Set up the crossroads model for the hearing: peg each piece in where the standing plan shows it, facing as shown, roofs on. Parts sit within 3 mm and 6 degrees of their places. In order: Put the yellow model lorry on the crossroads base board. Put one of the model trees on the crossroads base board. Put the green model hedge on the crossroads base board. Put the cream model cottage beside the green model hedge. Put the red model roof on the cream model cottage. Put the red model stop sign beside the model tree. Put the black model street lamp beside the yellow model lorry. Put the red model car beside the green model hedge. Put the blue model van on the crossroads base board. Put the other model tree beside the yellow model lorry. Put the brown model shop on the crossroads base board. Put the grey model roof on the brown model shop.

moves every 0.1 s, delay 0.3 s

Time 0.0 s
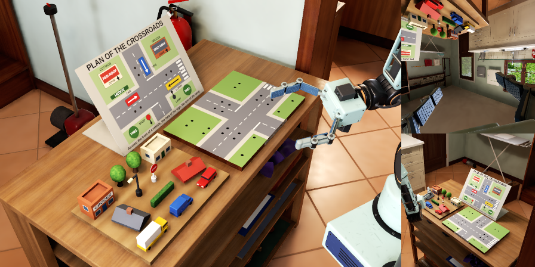C542 R546669450404507472529525408138e613580443

hold
R493500504500499498500
R481501511501497494487
R468502517501494490500
R458503520501493488470
R452503521502493486500
R449503519503493485469
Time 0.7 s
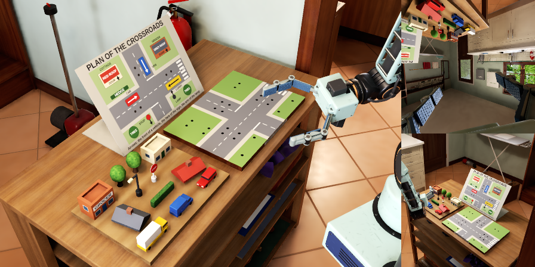C542 R540670453406513469534524409137e611579442

R448504513504494486500
R446507508505494486474
R447509501505494486500
R447510494506494486471
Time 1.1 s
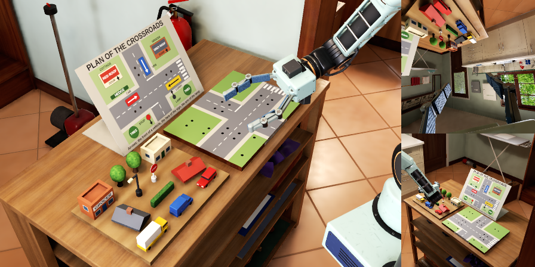C542 R519671462415532458549518415093e602579440

R450513486506495487500
R453515477506495487474
R458518471507495487500
R463520466508495487487
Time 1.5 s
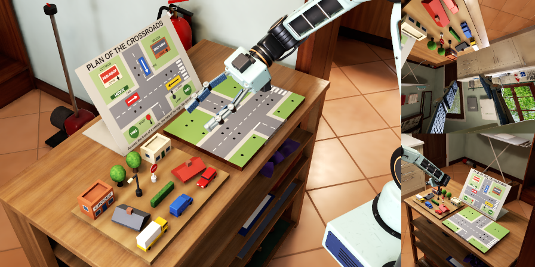C542 R494675460430553453562512422056e589582442

R469523463508495488500
R473526461508494488500
R477529461509495488500
R480532462509495489500
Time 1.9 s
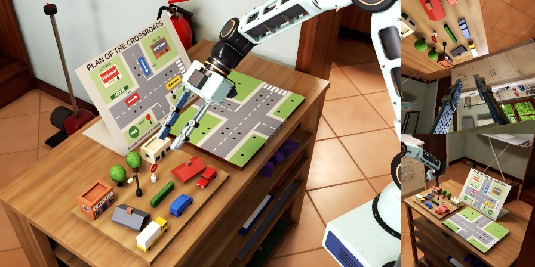C542 R477683446446570453570506429037e576585438

R485537464510495490500
R488542470510495490500
R491543476510495490500
R495542485509496492500
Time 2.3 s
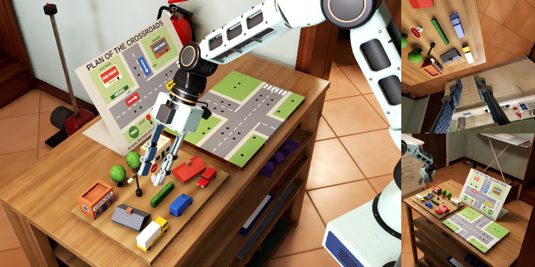C542 R469695431461582458576502435037e565588434

R498534493507497494500
R500525498505498497500
R500515499502499499500
hold
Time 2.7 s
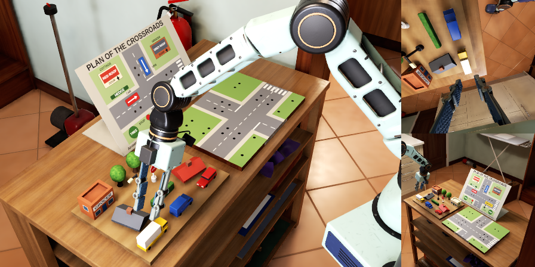C542 R465714422476591467580500440037e551595427

hold
R500500500
hold
R499502498
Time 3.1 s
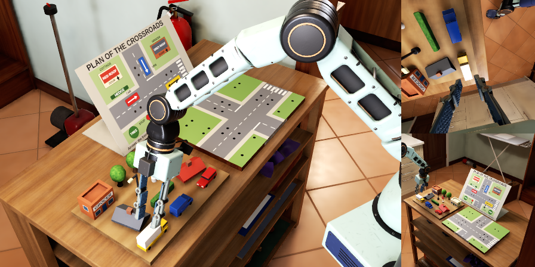C542 R465719421478593469581500441037e547599425

R497504495499500501500
R496513494
R498526497
R499532499
R500531501
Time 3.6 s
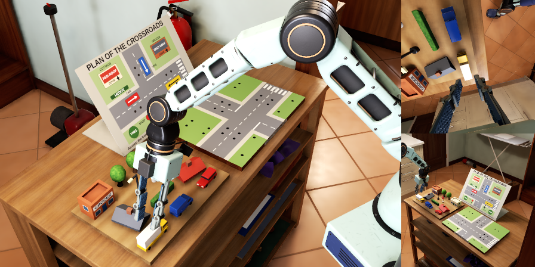C542 R464720420477592469581500441037e547599425

R500524500
R501517500
R500509500
hold
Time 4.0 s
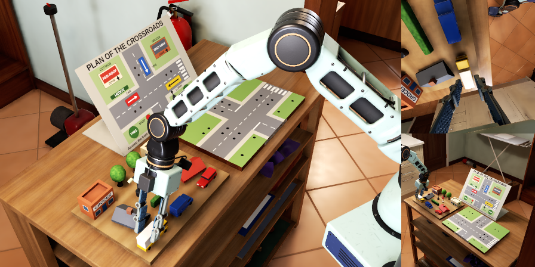C542 R464732420477592468581500441037e542606428

R500500500
R500499500500500500463
hold
hold
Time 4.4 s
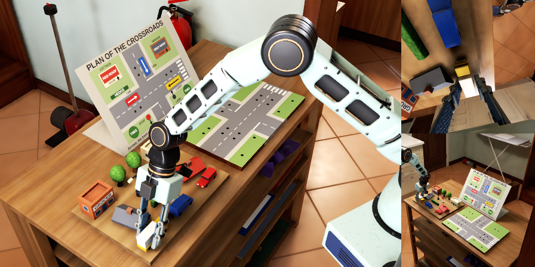C542 R464737419477592468581500441037e540609429

hold
hold
hold
hold
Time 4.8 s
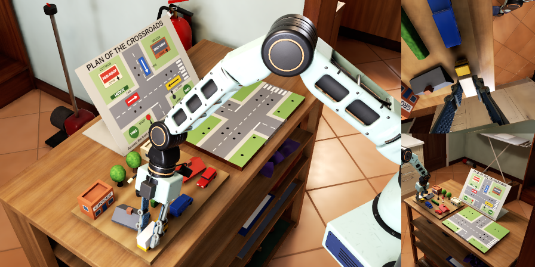C542 R464737419477592468581500441029e540609429

R501497500
R500494500
R500489500
R500486500
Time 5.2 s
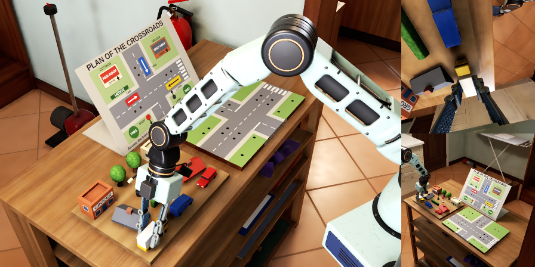C542 R464737419477592468581500441029e540609429

R500490500
hold
hold
hold
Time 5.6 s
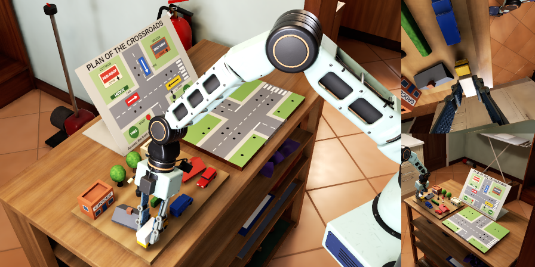C542 R464732419477592468581500441029e542606428

R501498501501499501500
R503489504503495503500
R505479508504491504500
R510477516506487505500
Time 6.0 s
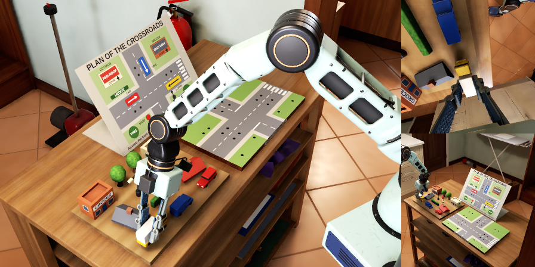C542 R464732419477592468581500441029e542606428

R515482523508485506500
R518488527508484506500
R518492528508484505500
R518495529509485505500
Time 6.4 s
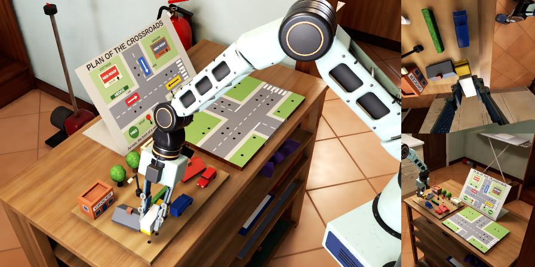C542 R467724425475593472589511455029e547600428

R519496529509485505500
R520498529509484504500
R519499530509484503500
R519500530510484502500
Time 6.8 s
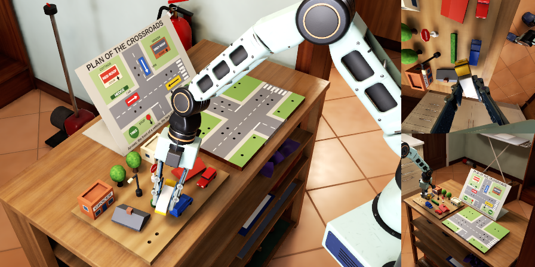C542 R475721437472594479595523478029e555595432

R519500529510485502500
R519500530510485502500
R519500529510484501500
R519500529510484500500
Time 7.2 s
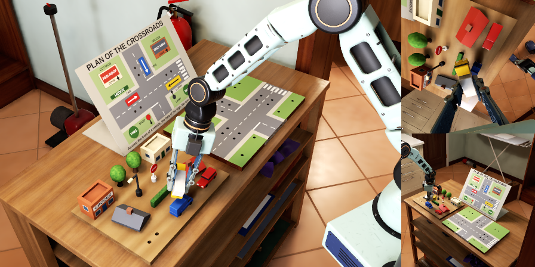C542 R483720450472595486595529505029e561592437

R519500529510485500500
R519500529510485499500
R519500529510484498500
R519500529510484498500
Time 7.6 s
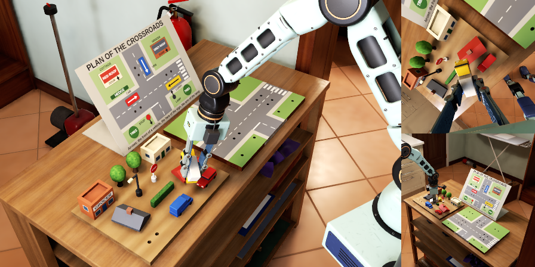C542 R492720462472596494591528532029e567590440

R519500529510484498500
R519499529510485497500
R519499529509485496500
R519500529509484495500
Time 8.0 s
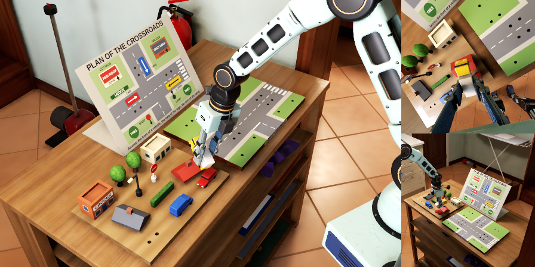C542 R501720477475597503579518559029e572589443

R519500530509484495500
R519500530509484494500
R520500530508485494500
R519500529507485494500
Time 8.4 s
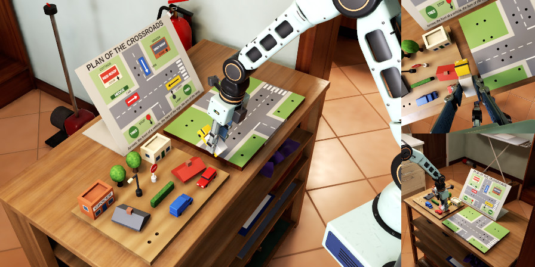C542 R509720489479597511563504578029e574589445

R519500528507484493500
R520499529507484492500
R519499529507485492500
R519499529506485492500
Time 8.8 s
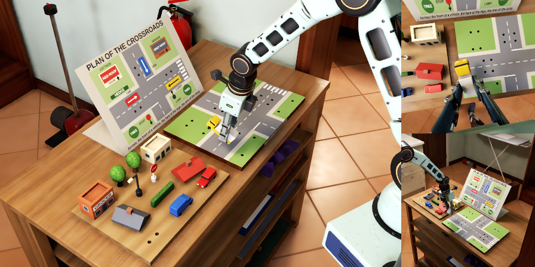C542 R517721501484597517545492589029e576590448

R519500529505484491500
R519500529505484491500
R519499529505484491500
R520499529504485490500
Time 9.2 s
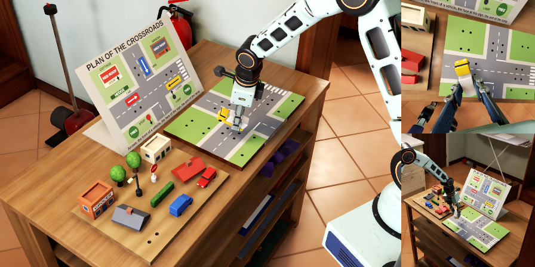C542 R525720513491597524522479595029e577592451

R519500529503485490500
R519500529502484490500
R519500529502484490500
R519499529502485490500
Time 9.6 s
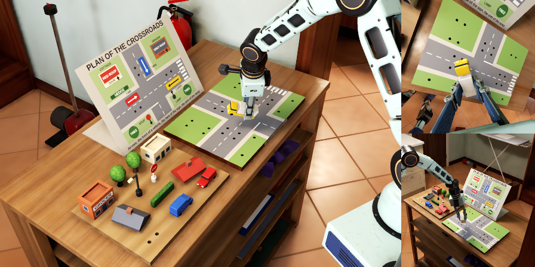C542 R533720526498596528495472596029e579595456

R519500528501485489500
R519500529500484489500
R519501529499484489500
R519502528499485490500
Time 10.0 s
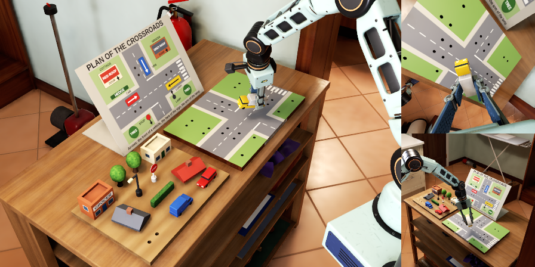C542 R542721538505595531469472591029e581599462

R518504528499485490500
R518507528498485490500
R517510527497485490500
R516515525497485490500
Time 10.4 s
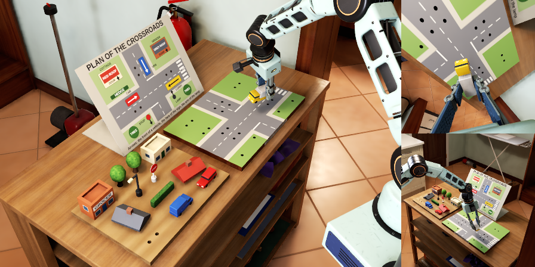C542 R550721551513594532444480581029e583605468

R513519521497485490500
R509520513497489492500
R504518505498493496500
R500510501500496498500
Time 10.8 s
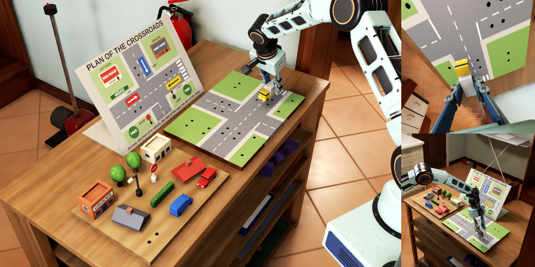C542 R558727562520593531426494567029e585615476

hold
hold
hold
R499501502499501502500
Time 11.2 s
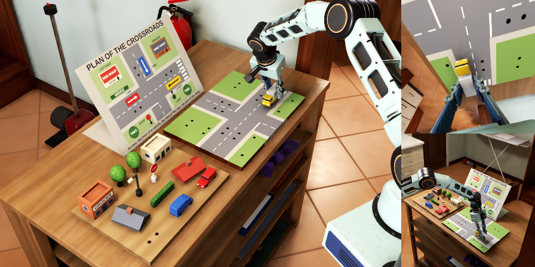C542 R559733564523592531419500559029e583622479

R497502504499501504500
hold
R499500501
hold
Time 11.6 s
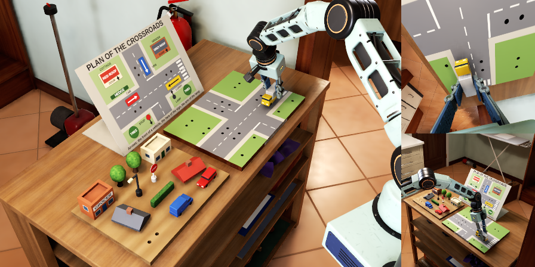C542 R559733565521593531420499560029e584622479

hold
R500502500
R499504500
R499506500
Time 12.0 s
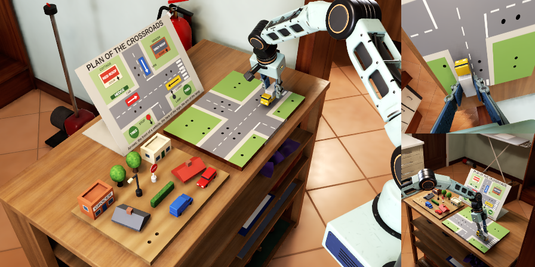C542 R559733566520593531420497560029e585623480

R500506500
R500506500
R500506500
R500504500
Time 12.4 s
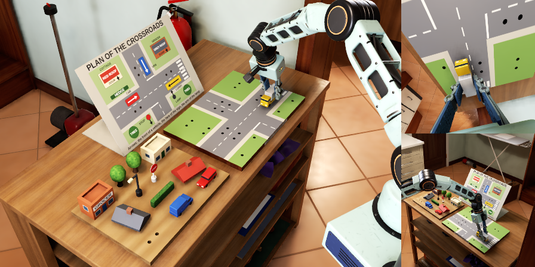C542 R558735566520593530420498560029e584624480

hold
hold
R500502500500500500517
hold
hold
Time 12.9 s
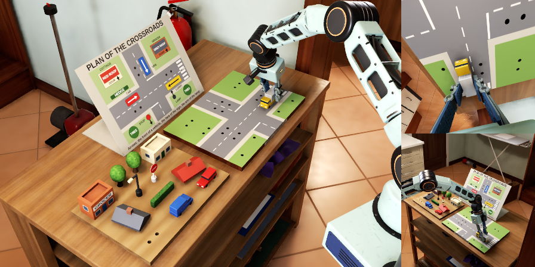C542 R558737566520593531420497560029e584625481

hold
hold
hold
hold
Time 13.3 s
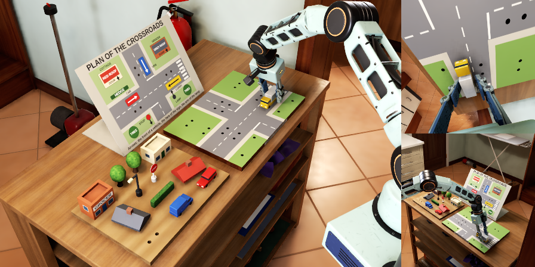C542 R558738566520593531420497560046e584625481

hold
R500487500500500501500
R498473498501501502500
R489463491502504506500
R477462482502506509503
R467468475502506510500
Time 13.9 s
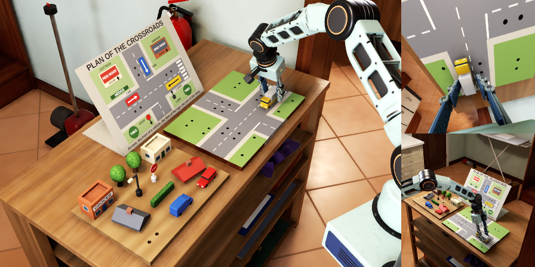C542 R558734566519593531420496560046e584624480

R461478470501506511504e500476483
R458487467500506511500e498481485
R458492468499506511500
R456495467498506511500
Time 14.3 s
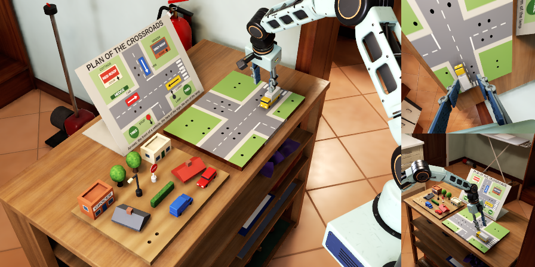C542 R547719557509594533426484565051e586611473

R455497466498506512504
R456499466497506512500
R456500466496506511503
R457500467495506510500
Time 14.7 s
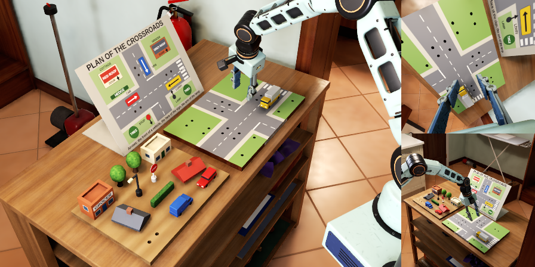C542 R528715543496595532436473572053e584604467

R455500466494506511500
R456500466493506510500
R457501467493506509503
R456501466492506509500
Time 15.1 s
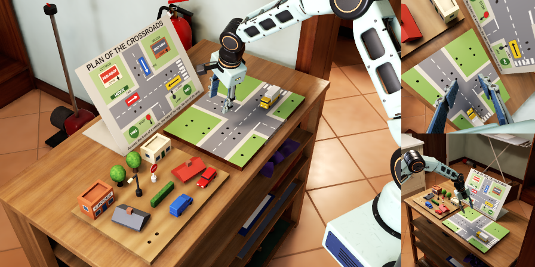C542 R509715528484595527448469579059e579601463

R456500466491506509500
R456500466491506508500
R456500466490506507500
R456500466490506506500
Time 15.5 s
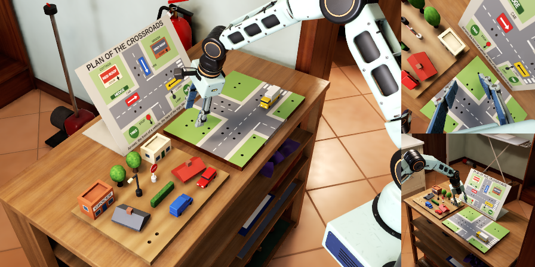C542 R490715513473594518460472587062e574603461

R456500466490506506500
R456501466489505505500
R457502466489505504500
R462505470491505503500
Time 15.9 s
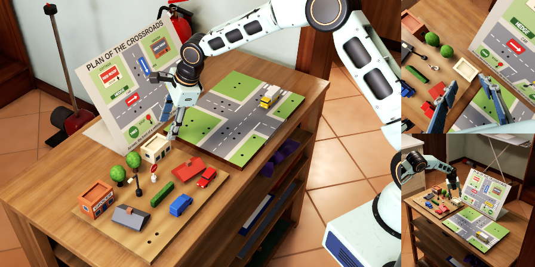C542 R468714497464593506473484595062e565609461

R468509474492505502500
R480513484494503501500
R490515493496502501500
R497510499
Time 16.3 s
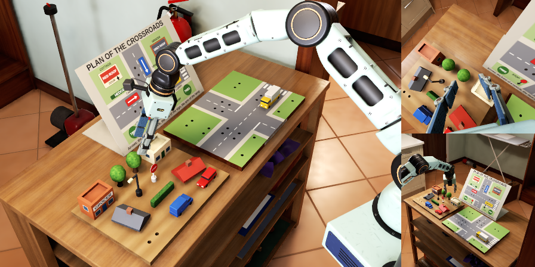C542 R452717484460592495480497598062e555617460

hold
hold
hold
R499514501
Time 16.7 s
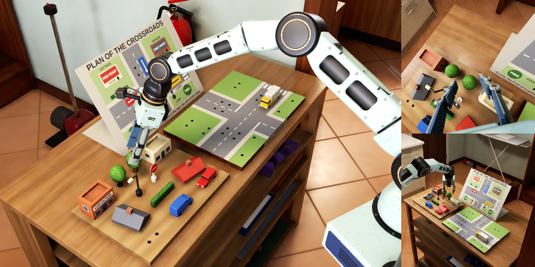C542 R449721482460591492482501598062e553621460

R498527501
R498526501500499500500
R499514501
R500505500
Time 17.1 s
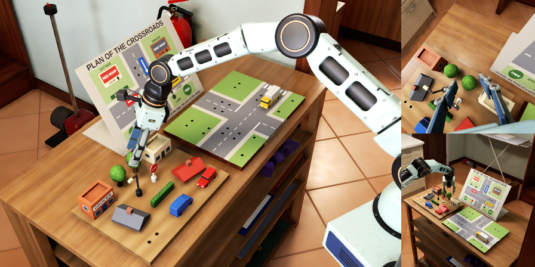C542 R449725482460591492482501598062e552622461

hold
R500501500
R501500500500500500460
R501500500500500500460
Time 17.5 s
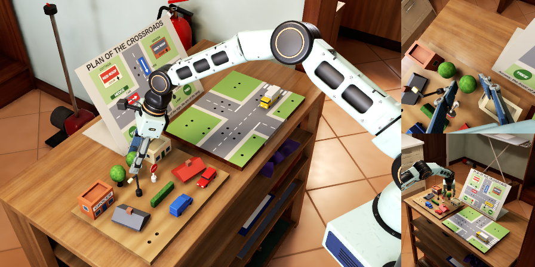C542 R448730483459591492481500598062e551627462

R500500500500500500460
R499500500500500500460
R500500500500500500490
R500500500500500500490
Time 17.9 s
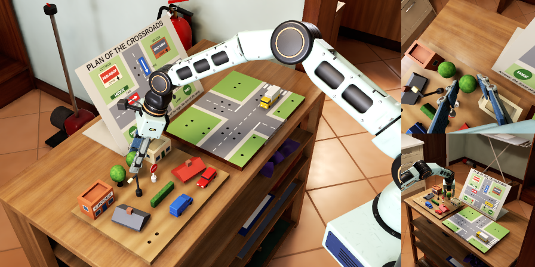C542 R449730483459591492481500598047e551627462

R500500500500500500490
R500497500
R500494500
R500489500
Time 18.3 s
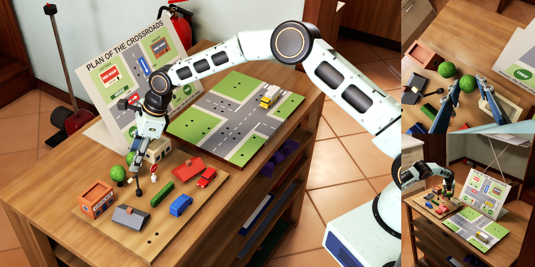C542 R449730483459591492481500598043e551627462

R500486500
R500490500
R500497500
hold
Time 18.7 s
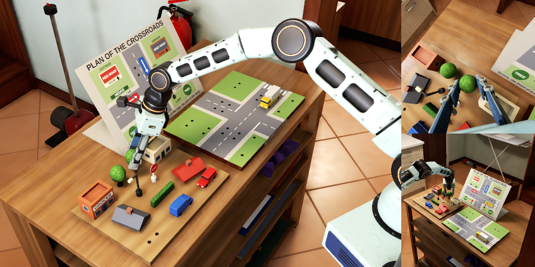C542 R448727483459591492481500598043e551625462

hold
R503488500500503500500
R509477502500506500500
R523472505500509500500
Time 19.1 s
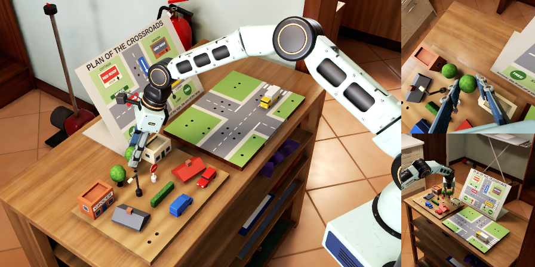C542 R448725483460591492481500598043e552624461

R536475507500511500500
R545481509500513500500
R548487509499513499500
R550493509499513499500
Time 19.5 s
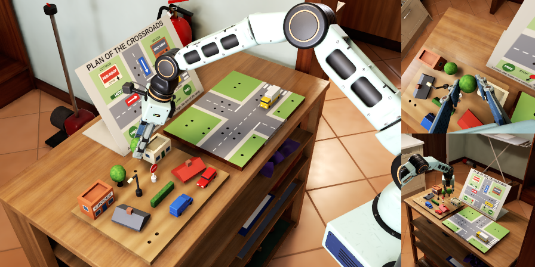C542 R457715484458591497494500600043e560610458

R550496509499513499500
R551498509499513499500
R550499510499513499500
R550501510500513499500
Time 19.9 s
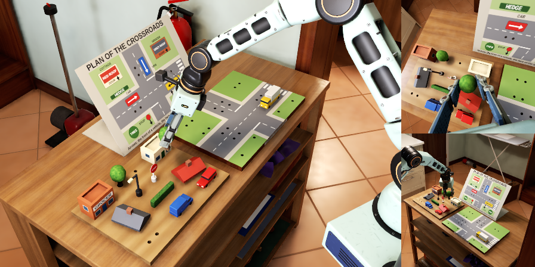C542 R479711488459591505514501599043e573596454

R551503509500513499500
R551505509499513499500
R550507510499513499500
R548512509500513499500
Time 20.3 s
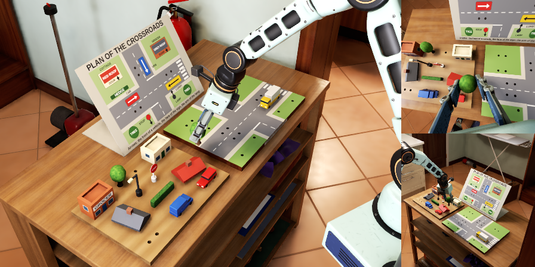C542 R501712492461591513533501595043e583588449

R545517508500513499500
R536522507500512499500
R524525505500509499500
R513523502500506499500
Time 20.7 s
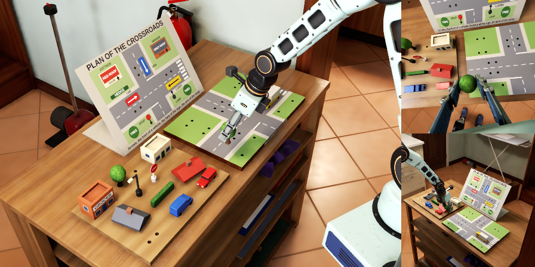C542 R519716495464591519548501588043e589585447

R505517501500504500500
R501510500
hold
hold
